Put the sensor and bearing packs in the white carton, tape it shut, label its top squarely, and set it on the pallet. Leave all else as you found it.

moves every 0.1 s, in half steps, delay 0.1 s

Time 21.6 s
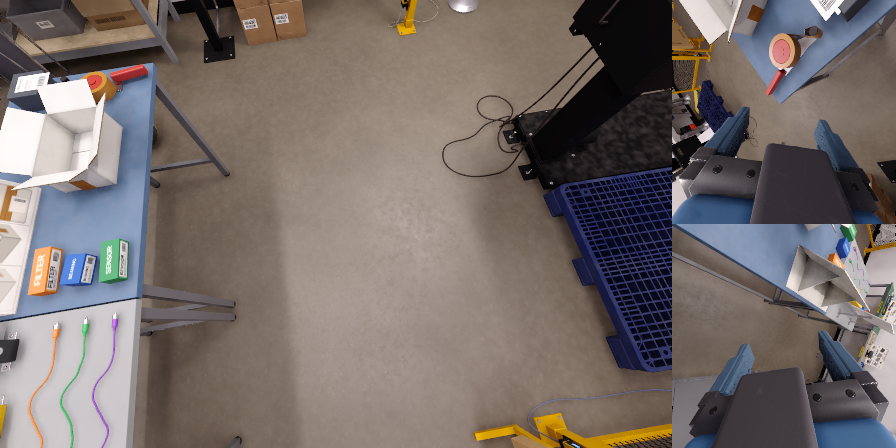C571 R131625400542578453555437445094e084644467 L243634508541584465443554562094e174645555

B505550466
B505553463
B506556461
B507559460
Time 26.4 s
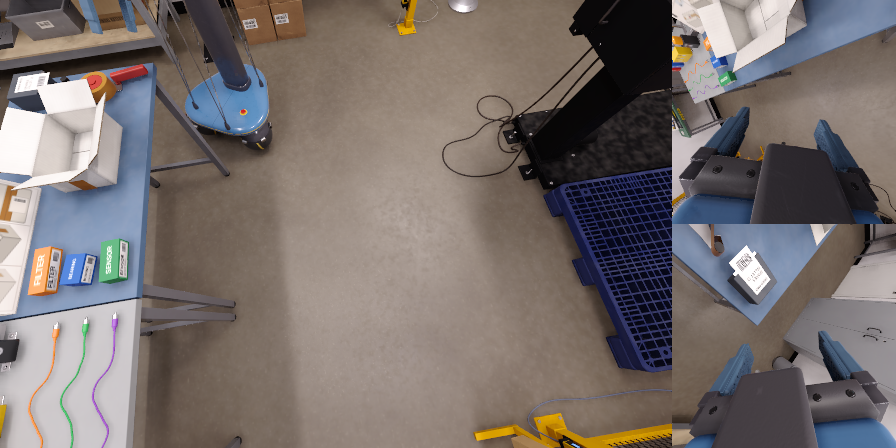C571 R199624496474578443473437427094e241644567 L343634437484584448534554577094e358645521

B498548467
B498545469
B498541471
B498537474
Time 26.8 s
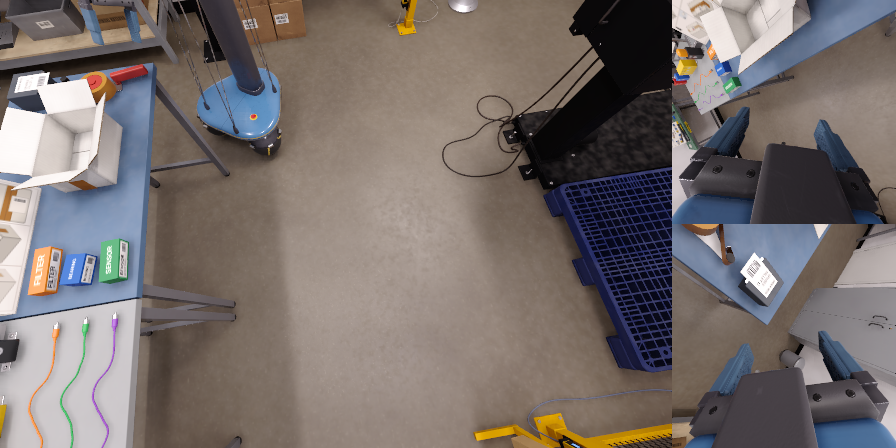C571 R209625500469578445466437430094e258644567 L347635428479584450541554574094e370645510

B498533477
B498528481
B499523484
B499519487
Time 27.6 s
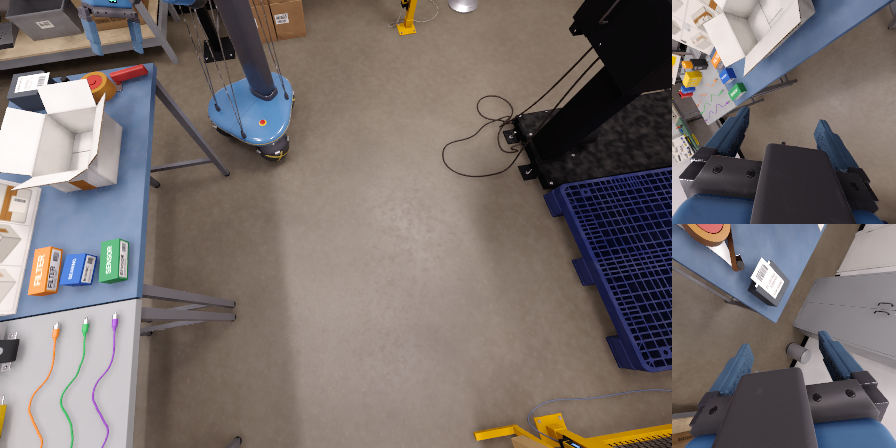C571 R218625504464578448460437433094e272644567 L349635421475584452547554570094e379645500

hold
hold
hold
hold
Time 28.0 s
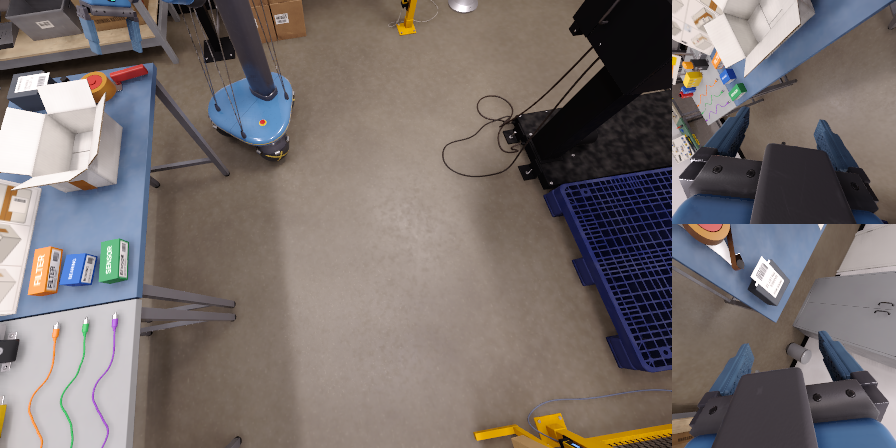C571 R217625504464578448460437433094e272644567 L349635421475584452547554570094e379645501

hold
hold
hold
hold
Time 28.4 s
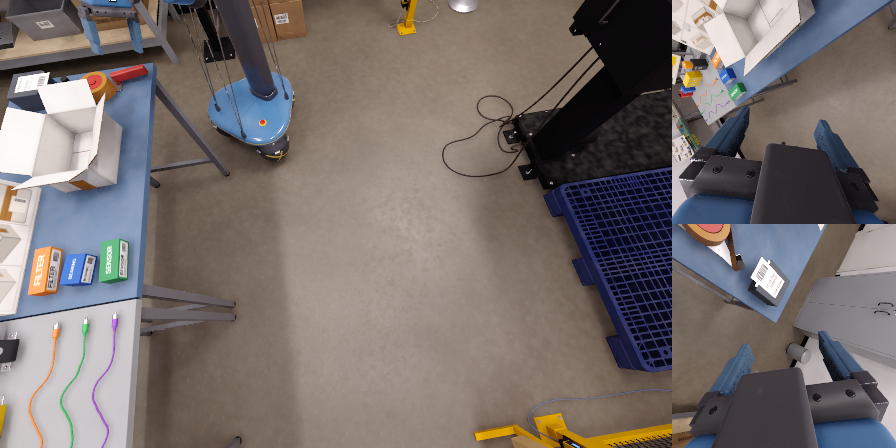C571 R218625504464578448460437433094e272644567 L349635421475584452547554570094e379645501

B501503498
B503508495
B505514491
B506520487
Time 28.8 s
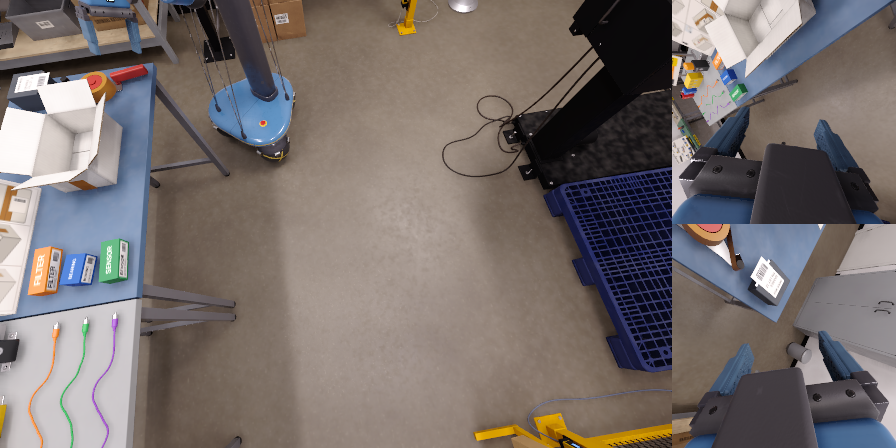C571 R219625504463578449459437434094e274644565 L348634418474584452549554569094e380645497

B508525483
B510530480
B512535477
B514540473
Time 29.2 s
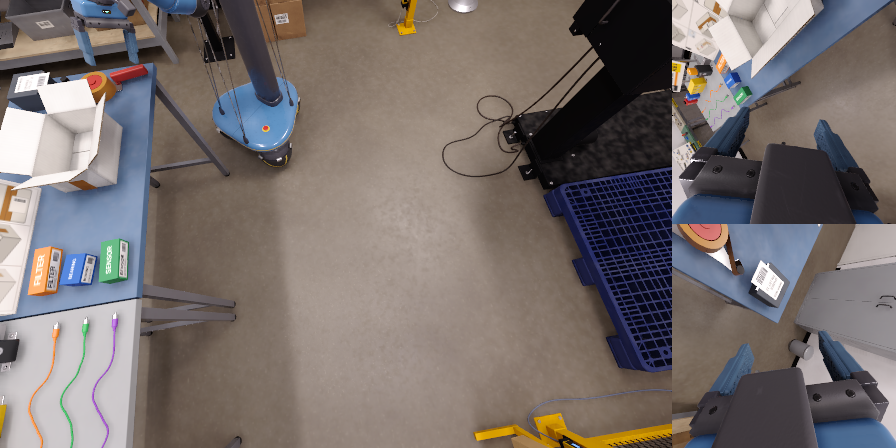C571 R223625501460578451455437437094e282644559 L348634408472584454552554566094e383645485

B516544470
B518549468
B519552465
B520555463
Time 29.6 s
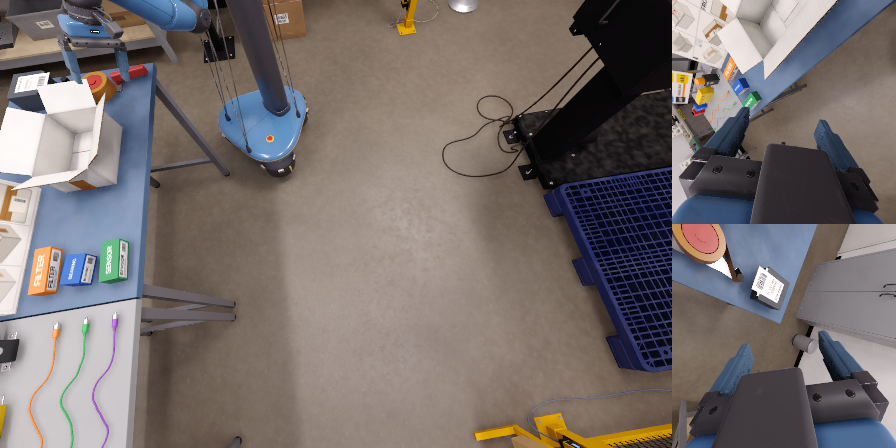C571 R229625497456578455449437441094e294644548 L344634391467584457559554561094e387645464

B521559461
B522561459
B523563457
B524564456
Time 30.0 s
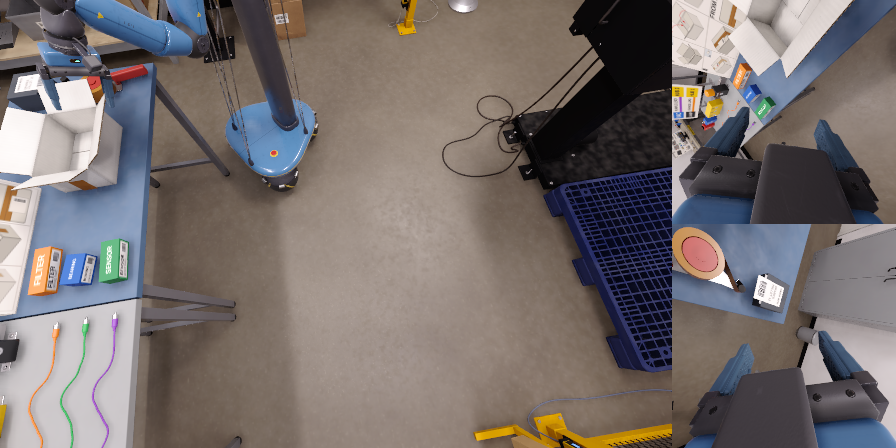C571 R237625490450578461442437448094e308644533 L338634371462584462566554553094e390645437

B524566456
B524566455
B524567455
B525567455
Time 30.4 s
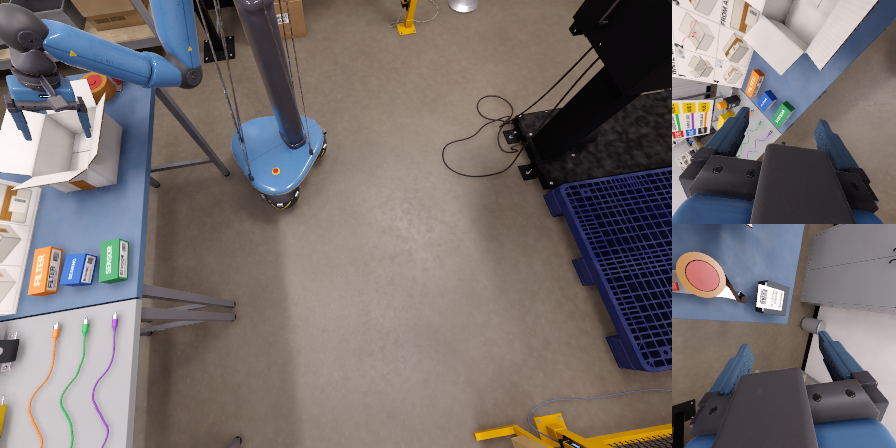C571 R245625480445578470435437458094e320644514 L326635347456584468573554542094e388645408

B524566455
B524564456
B523563458
B522561459
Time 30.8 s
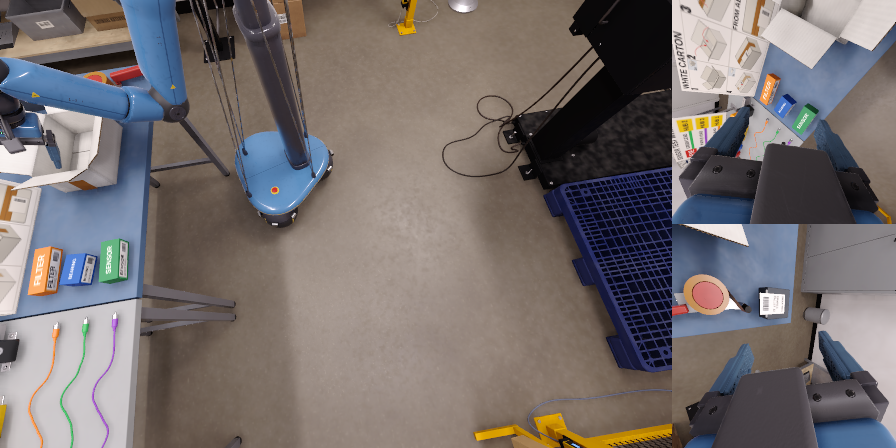C571 R250625472442578476430437466094e330644494 L314635330453584474578554533094e383645380

B521558461
B520555463
B519552465
B517548468
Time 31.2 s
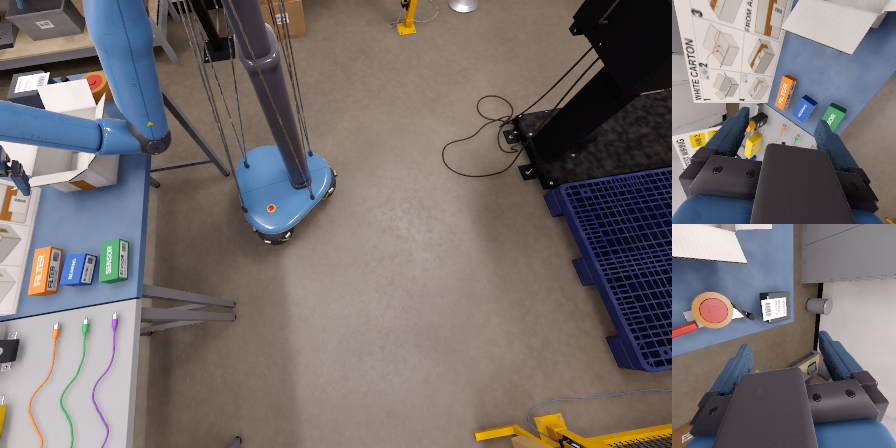C571 R254625463439578484427437475094e336644476 L301635315450584479581554523094e375645356

B515544470
B514540473
B512535477
B510530480
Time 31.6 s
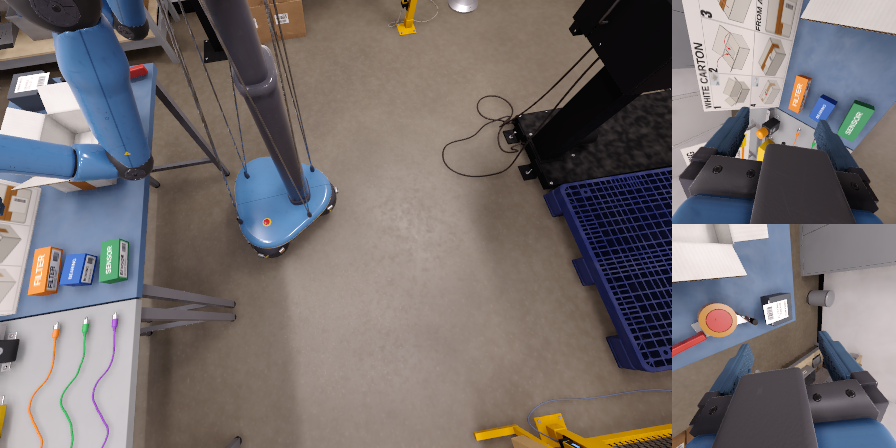C571 R257625456438578489424437481094e339644462 L289635304448584484583554516094e368645340

B508524484
B506519488
B504513491
B503508494
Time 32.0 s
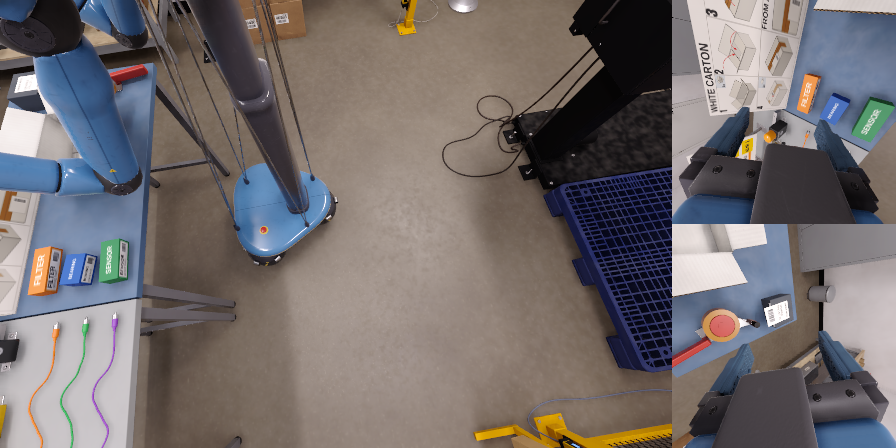C571 R257625453438578491424437484094e340644456 L285635300448584486583554513094e364645332

hold
hold
hold
hold
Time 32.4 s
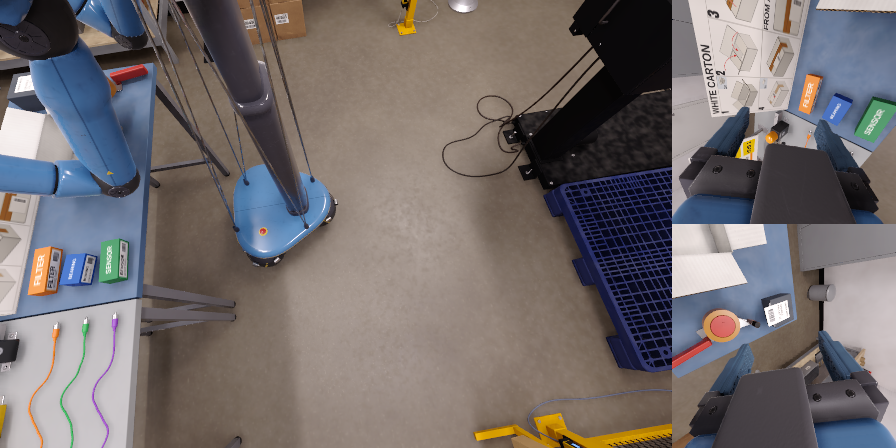C571 R257625454438578491424437484094e340644455 L284635300448584486583554512094e363645332

hold
hold
R499506498502500499500 L525534493501500492500
R500512500500500497500 L550568489505498483496
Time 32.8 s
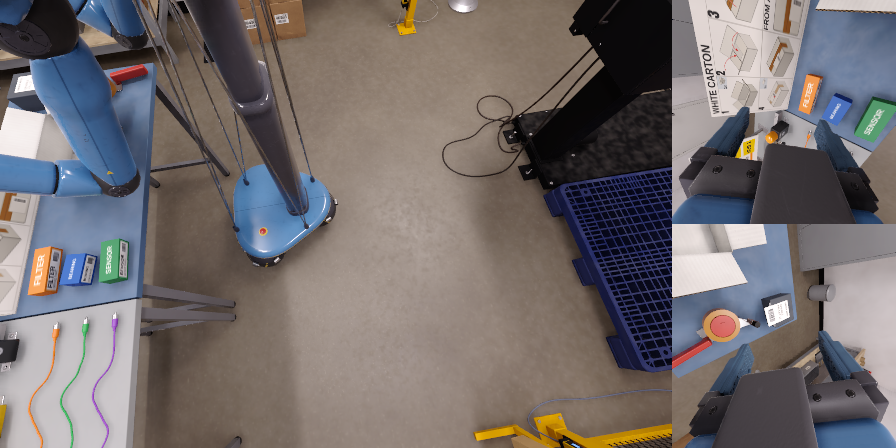C571 R257625453438578492424438484094e340644455 L287638300450586486585551513094e365645332

R500514500500500497500 L560578489507496479500
R500512500502500496500 L561578487506498478494
R500512500502500496500 L560578489506498478500
R499514498502500496500 L559580487506498478500
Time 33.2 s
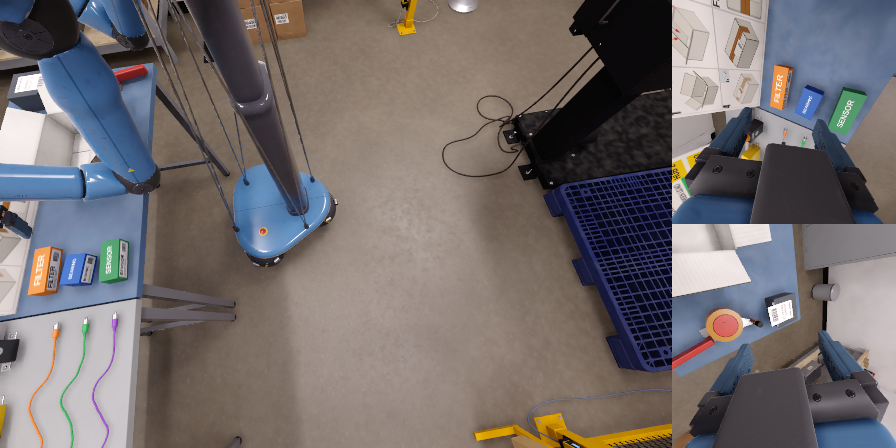C571 R257628453440580493422440484094e341645455 L300655297465593490592536517088e376649336

R499516498501500494500 L559580487506498475500
R500514500499500493500 L560578489507496474497
R500514500501500494500 L561576490507496474500
R500514500502500496500 L560576489506498475500
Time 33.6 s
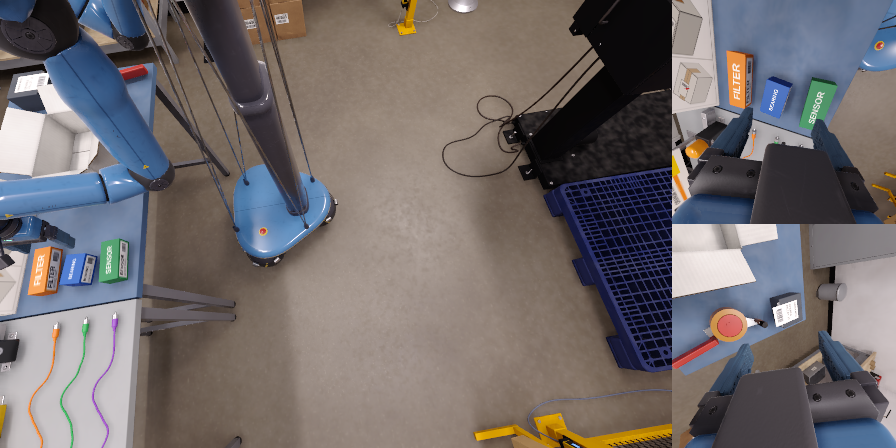C571 R257632453444582493419444483094e341645455 L313673295484599495596517520085e382650339

R499514498502500496500 L561576487509498475500
R499512498502500496500 L557570488509498475500
L533542494505498483500
R500502500 L510512500501500494497
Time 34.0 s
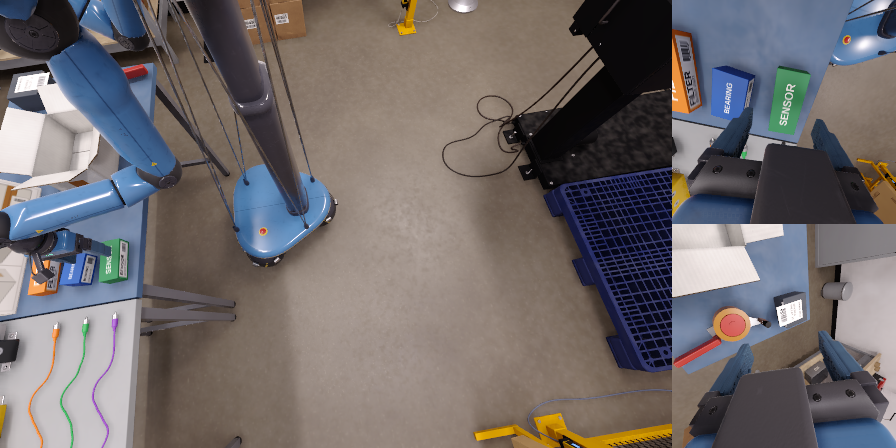C571 R257634453446584494418446482094e341645454 L324688293500600501598500522085e385651340

L501498502500500500497
L500498500498500501497
L500498500498500501497
L500500500500500500500
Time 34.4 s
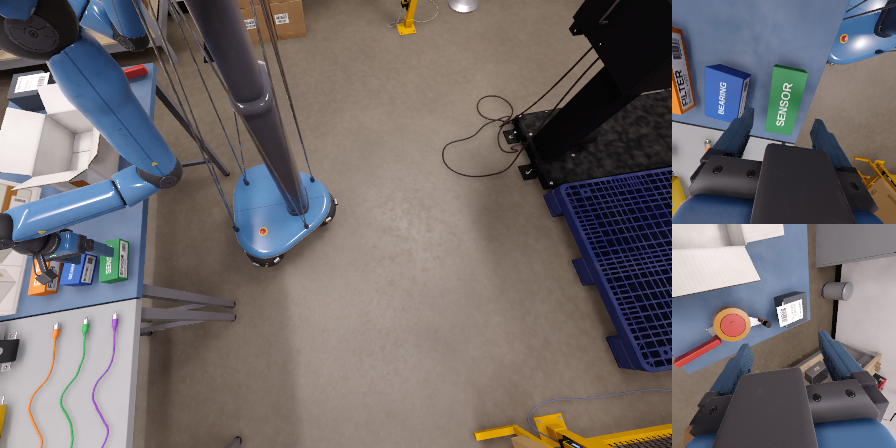C571 R256634453446584494418446482094e341645454 L325688293500600500598500522082e385651340

L500500500
hold
hold
L500532500
L500562500
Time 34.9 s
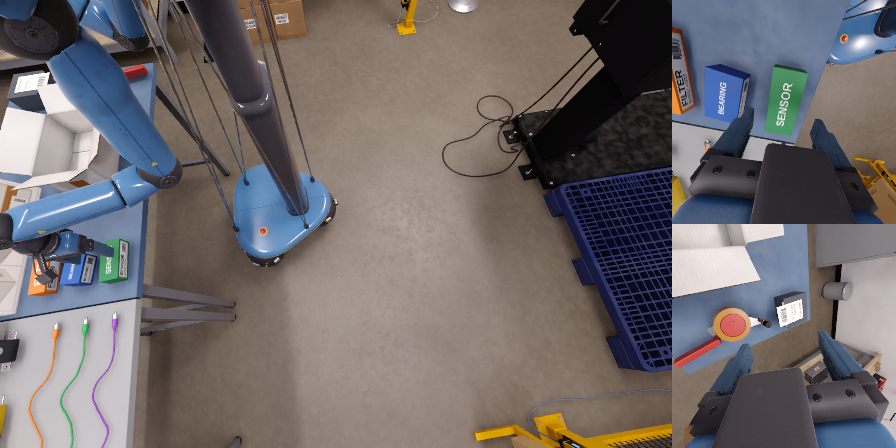C571 R256634453446584494418446482094e341645454 L324689292500600500598500522082e386651340

L498570501
L498566501
L500554500
L500538500
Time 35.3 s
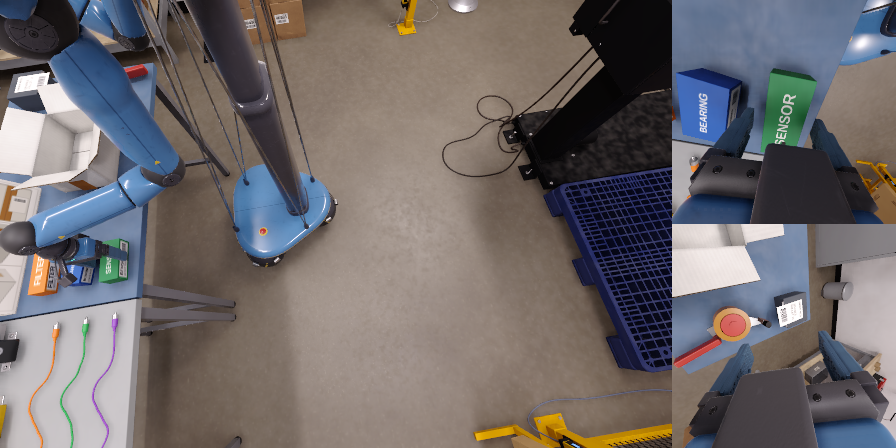C571 R256634453446584494418446482094e341645454 L324704293500600501598500522082e387651341

L500518500
L500504500
hold
L501500502500500500465
hold
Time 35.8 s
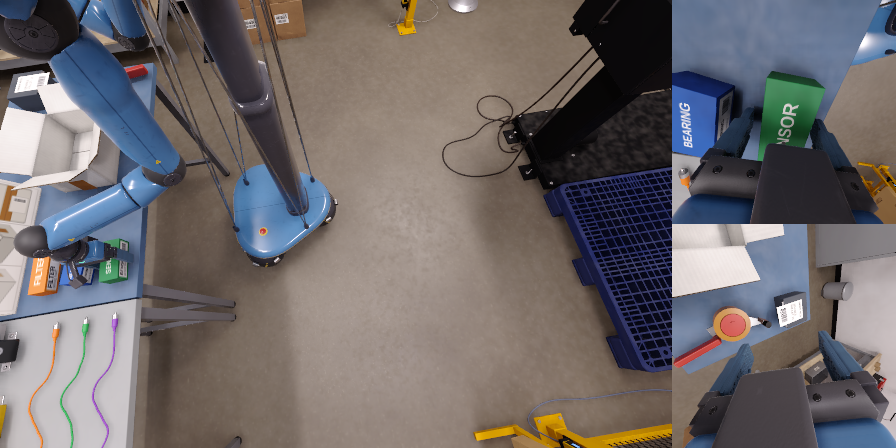C571 R256634453446584494418446482094e341645454 L324708293500600500598500522082e387651342

hold
hold
hold
hold
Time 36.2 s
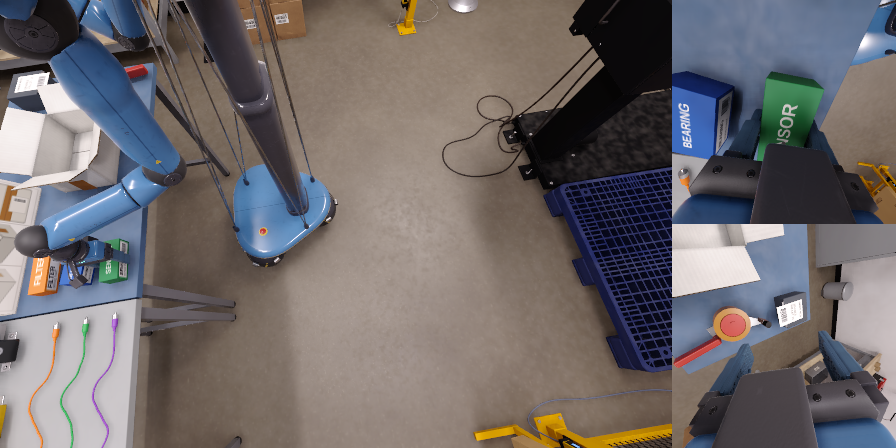C571 R256634453446584494418446482094e341645454 L324708293500600500598500522058e387651342

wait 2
L500466500
L499430498
L499410498500496500500
L500402500498490501500
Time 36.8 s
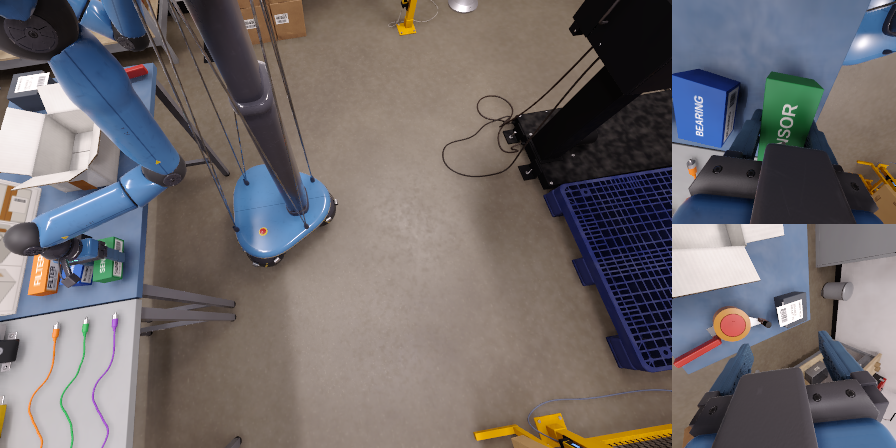C571 R256634453446584494418446482094e341645454 L324698293500600500597500522058e386651341

L498392497490486516500
L492384496481482530500
L488388507480480533500
L482400519485480532500
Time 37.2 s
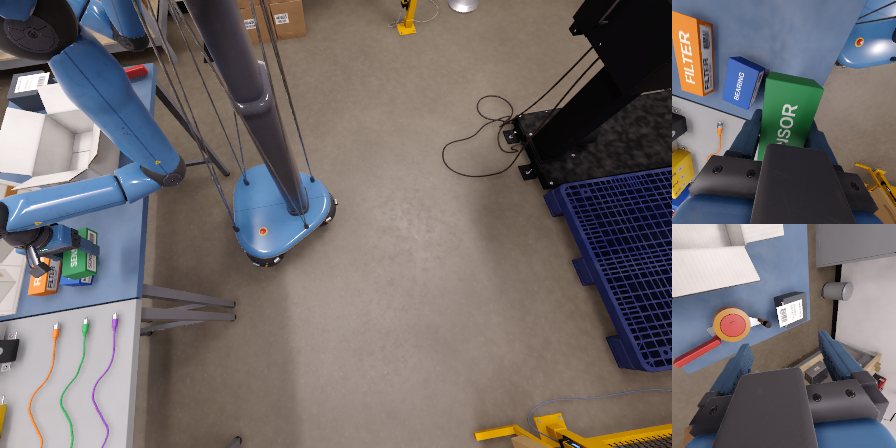C571 R256634453446584494418446482094e341645454 L323673292485598489593518533058e389651343

L477422539494478528500
L469442555504474522500
L463460570513472520500
L457476582518470519500
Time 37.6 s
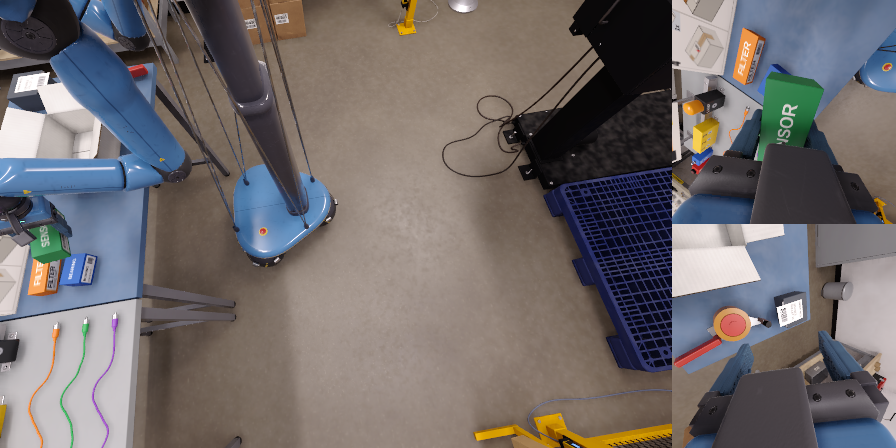C571 R257634453446584494418446482094e341645454 L317657302469593482580536549058e390651345

L456488596522468516500
L453496605527468512500
L451500610530468509500
L451502612531468507500
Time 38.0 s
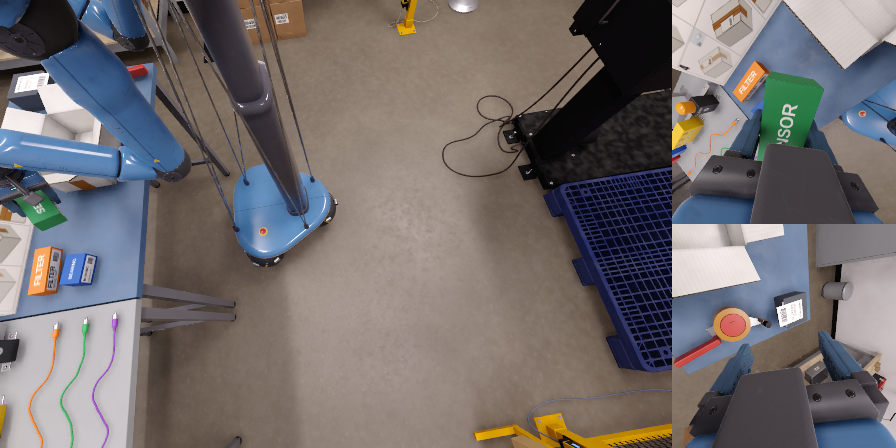C571 R257634453446584494418446482094e341645454 L305655327462592491558531575058e388651346

L449502614530468502500
L451504612529470498500
L452504614529468495500
L452502614528468493500
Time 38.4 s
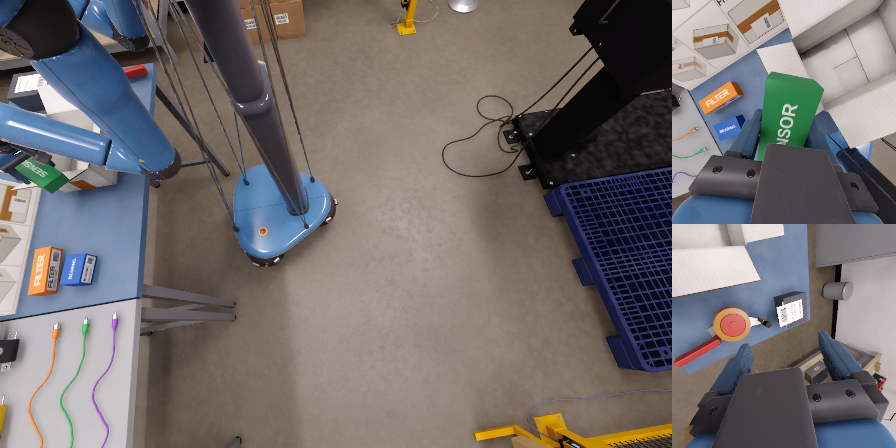C571 R256634453446584494418446482094e341645454 L295656348463593500540516590058e379650348

L454502613524468491500
L452502611521466488500
L452502611519466485500
L454502610515466483500
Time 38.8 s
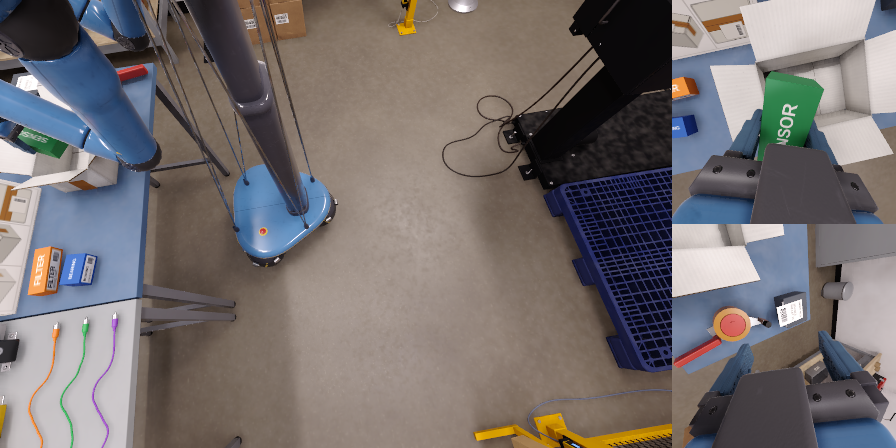C571 R257634453446584494418446482094e341645454 L284657373469595507515497599058e364646355

L456504609511464481500
L459512601508466478500
L474540571498476471500
L489564541488486466500
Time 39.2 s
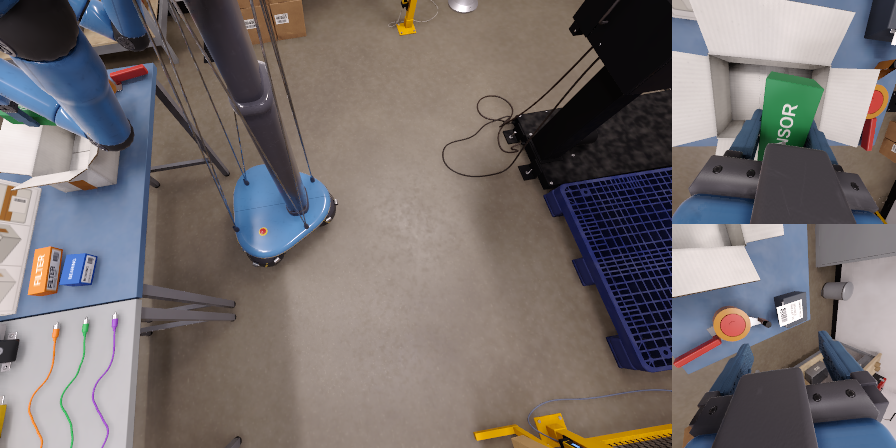C571 R256634453446584494418446482094e341645454 L275660395483598507488491599058e350637365

L498546517491494476500
L500514503
hold
hold
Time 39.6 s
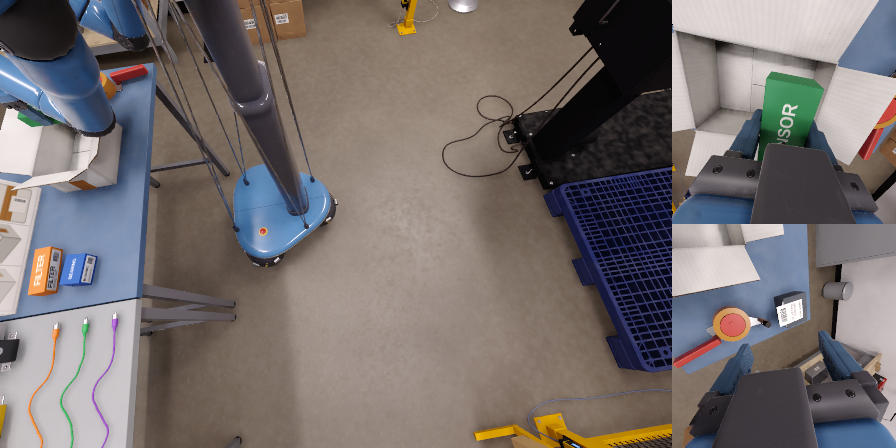C571 R256634453446584494418446482094e341645454 L274668399497600502483498599058e346635368

L502544499498500497500
L501588502498500494500
L501602502499500496500
L500602500
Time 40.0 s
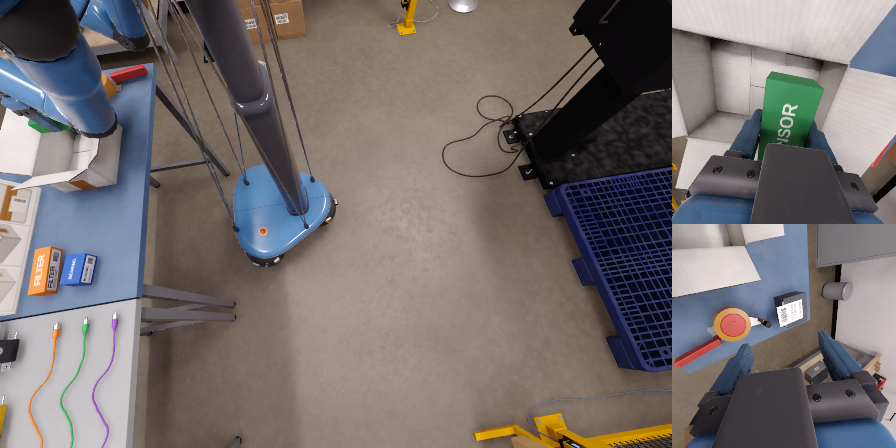C571 R257634453446584494418446482094e341645454 L275680399500600501483499599058e347636367

L502600499
L502592499
L502568499
L500540500500500500515
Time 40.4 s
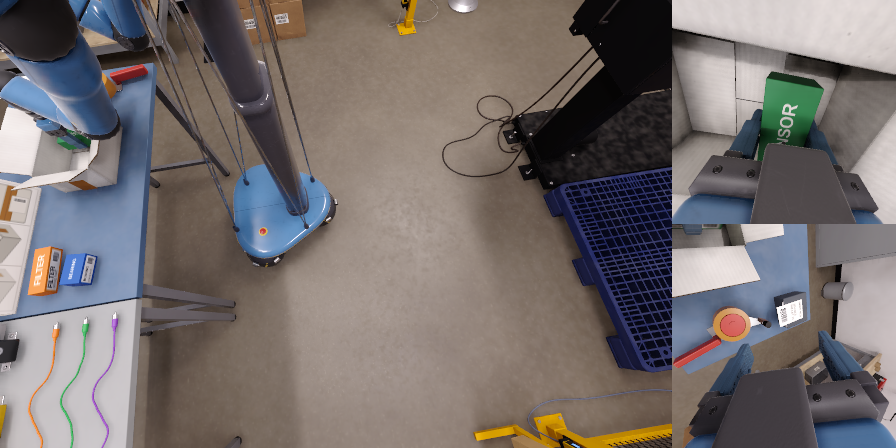C571 R256634453446584494418446482094e341645454 L275702399501600500483500599058e348636367

L500518500
hold
hold
hold
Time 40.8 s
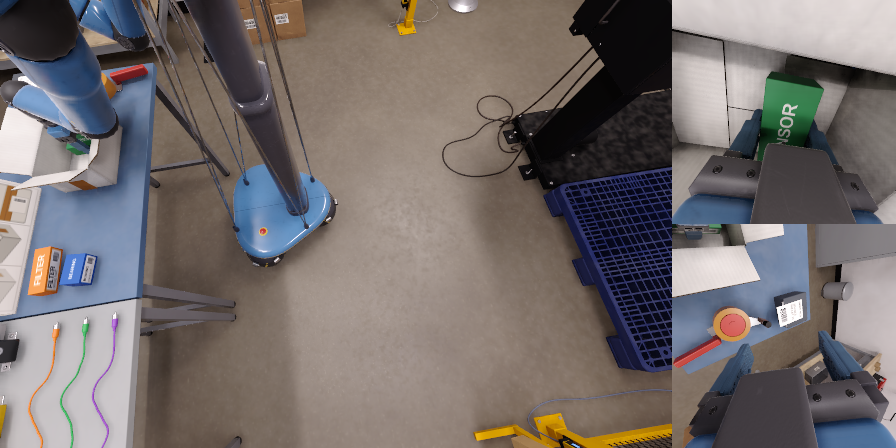C571 R256634453446584494418446482094e341645454 L274705399500600500483500599072e347636367

hold
hold
hold
L500456500
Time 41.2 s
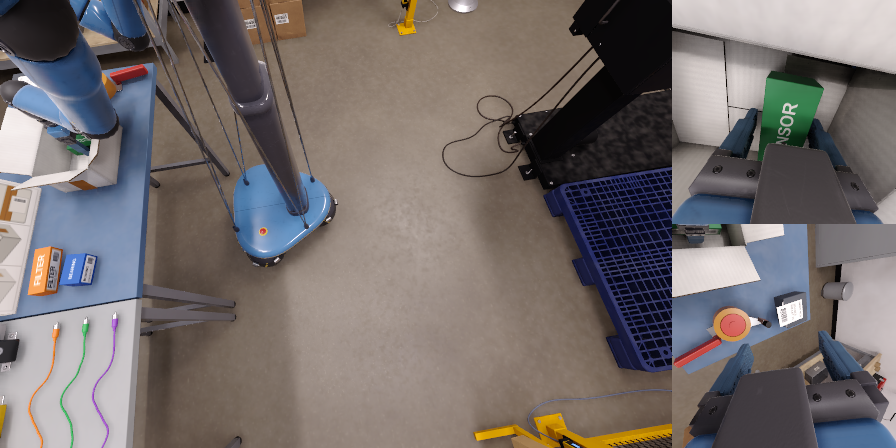C571 R256634453446584494418446482094e341645454 L275704399501600500483500599073e347636367

L500410500
L500394500
L502392499
L500384500501500504500
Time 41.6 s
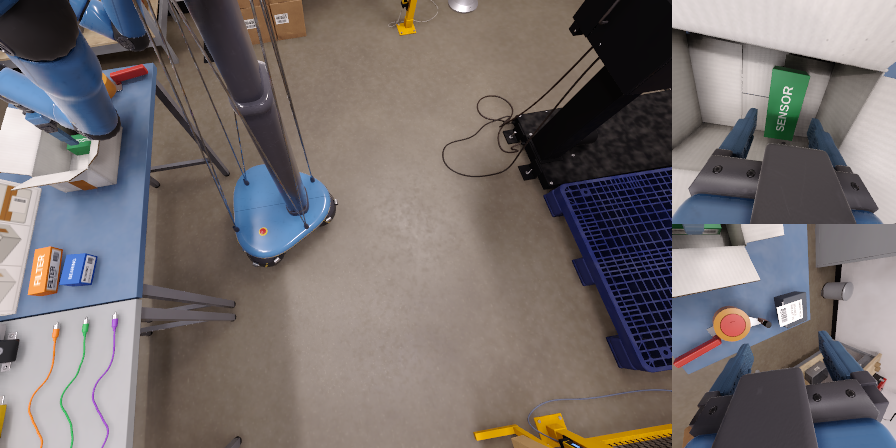C571 R257634453446584494418446482094e341645454 L275684399500600501483499599073e347636367

L499382496503500510500
L500402474508508519500
L504426446508518529503
L511454420502532529500
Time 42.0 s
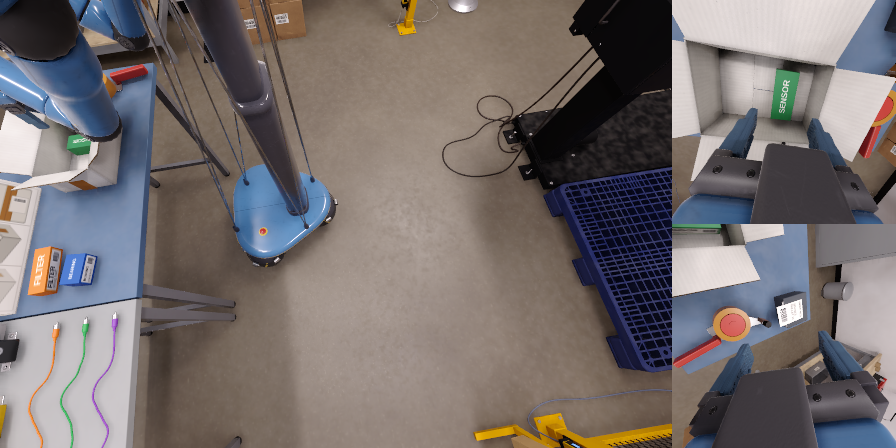C571 R256634453446584494418446483094e341645454 L275661391482598506494492600073e351639364

L516476401496544524504
L519492386488548517500
L522498376481548512500
L524500375477548510500
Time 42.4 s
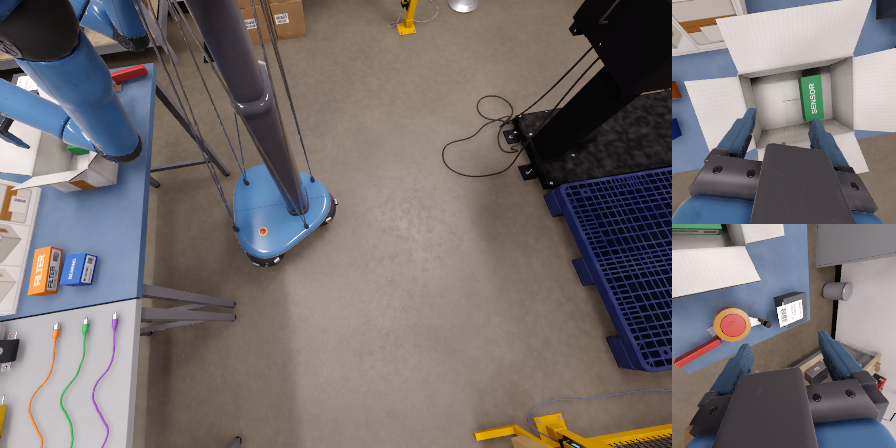C571 R257634453446584494418446482094e341645454 L280659365472596506531503595077e362645353

L522500376475548510503
L524500375475548507500
L527500372474548503500
L527502372472546499500
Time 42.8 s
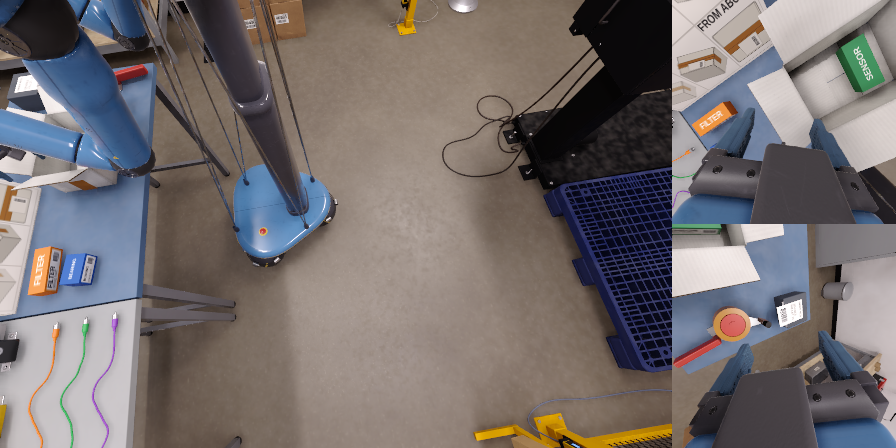C571 R257634453446584494418446482094e341645454 L286659338469595499563521575080e369648345

L527502372472546497503
L527500372472548494500
L525500373472548494500
L526502378475546491500
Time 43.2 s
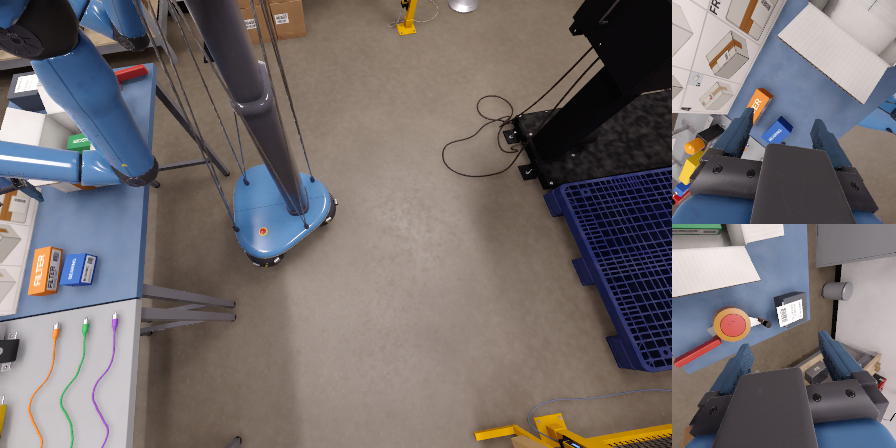C571 R256634453446584494418446482094e341645454 L291659313471595492583530546083e371648339

L525508383477546487503
L524518397480546485500
L522532414488542481500
L519558437500524474500
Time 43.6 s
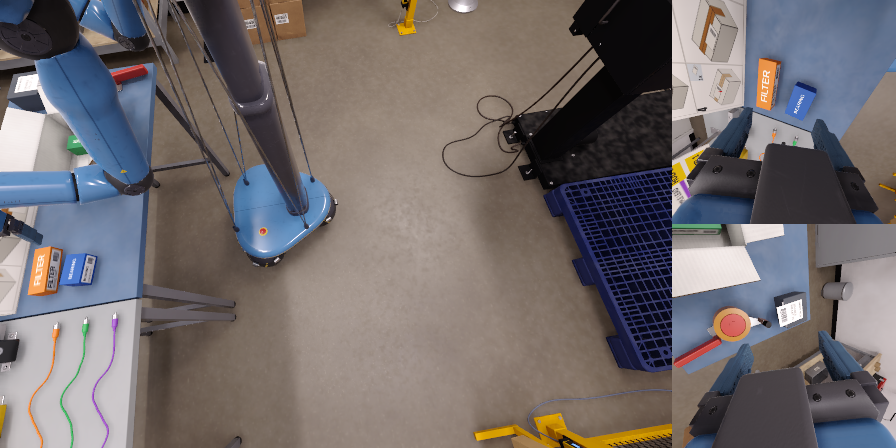C571 R257634453446584494418446482094e341645454 L297663291478597489597523511086e369647332

L516582459511508471500
L512600480515500473500
L508604497513500477500
L504564502507500487500
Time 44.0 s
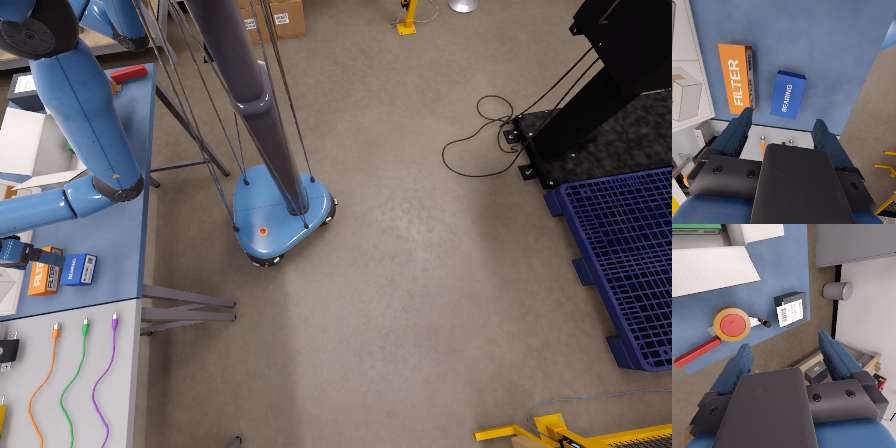C571 R256634453446584494418446482094e341645454 L299684285498600500600502509086e365645328

L501518502
L501500502
hold
hold
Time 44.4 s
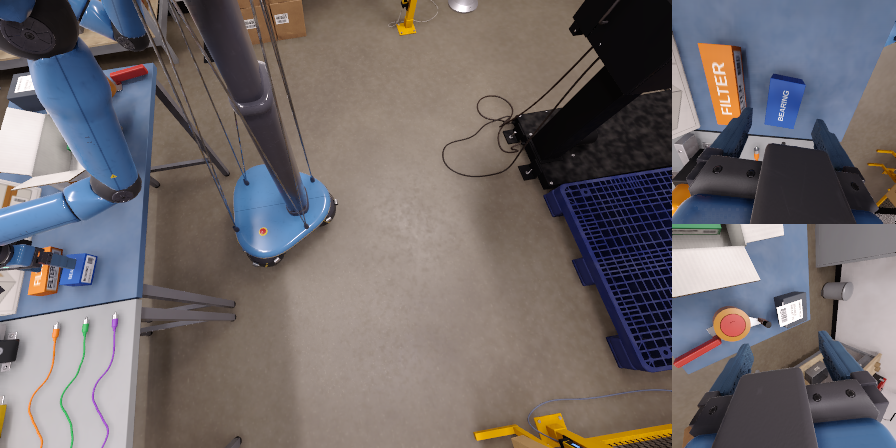C571 R257634453446584494418446482094e341645454 L299687286500600501600500509086e365645328

hold
L499532498
L498564501
L500572503500502500500
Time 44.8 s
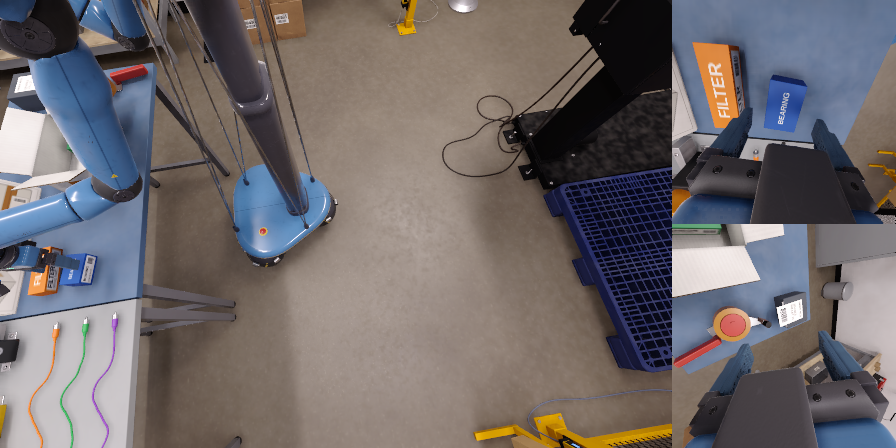C571 R256634453446584494418446482094e341645454 L299694286500600501600500509086e366645329

L498564501
L500550500
L500536500
L500520500
